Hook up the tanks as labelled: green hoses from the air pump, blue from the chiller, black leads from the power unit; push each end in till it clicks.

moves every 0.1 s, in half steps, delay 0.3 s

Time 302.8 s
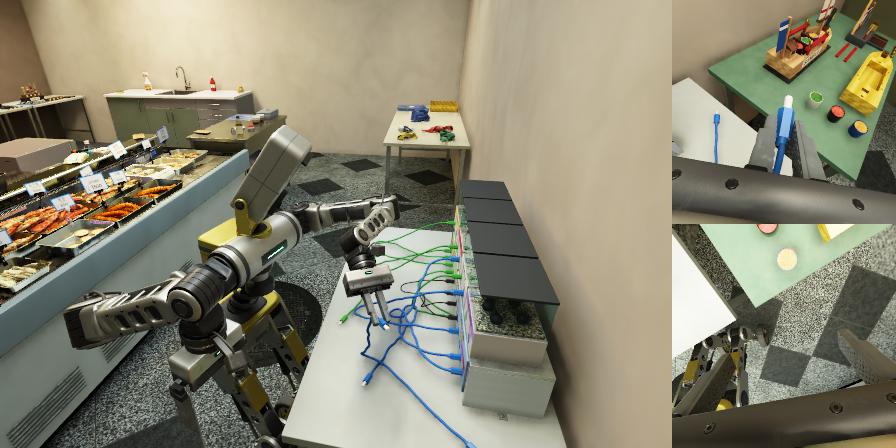C527 R446642363500600500450500413110e386619387 L521647419525550417404500471016e536628530

L467406546492500498500e486452533
L472412552495500498500
L479422553495500498500
L487444542
L495464528
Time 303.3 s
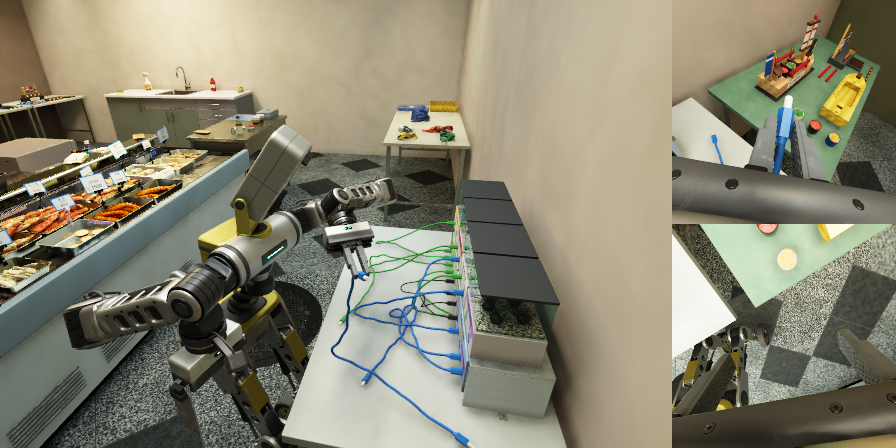C527 R446642363500600500450500413110e386619387 L510621428526543413404500471016e533616535

L500482512
hold
L500500500
hold
hold
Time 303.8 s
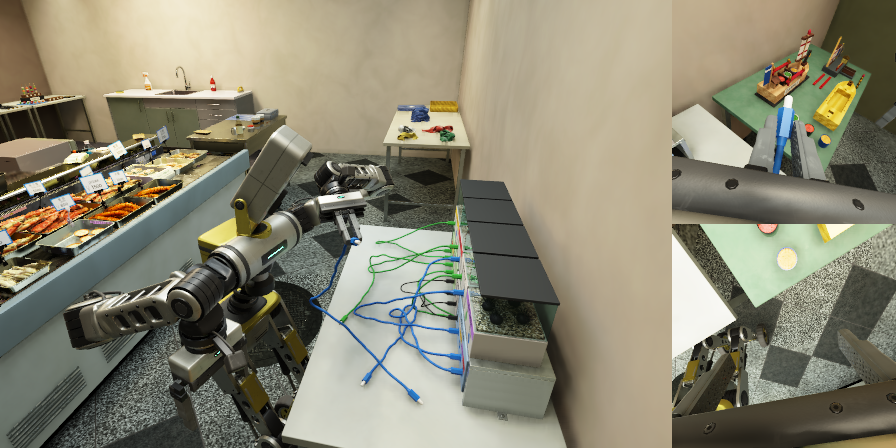C527 R446642363500600500450500413110e386619387 L507607438526540412404500471016e531610542

hold
hold
hold
hold
hold
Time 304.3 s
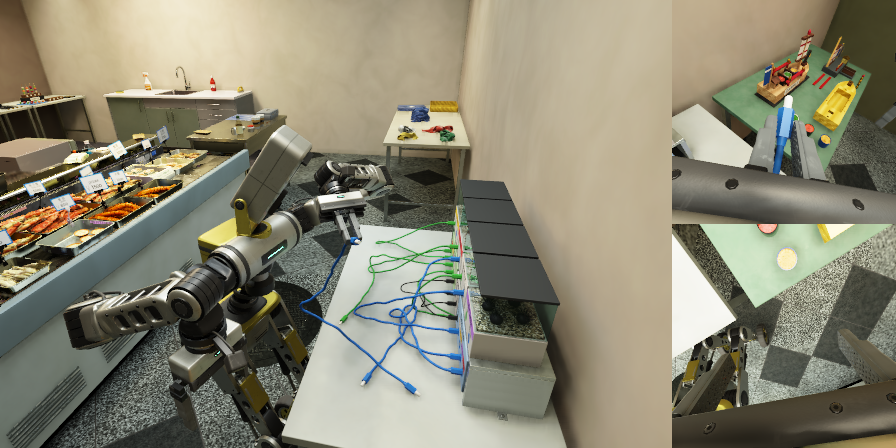C527 R446642363500600500450500413110e386619387 L507607438526540412404500471016e531610542

hold
hold
hold
L509508508
L521520518500498500500
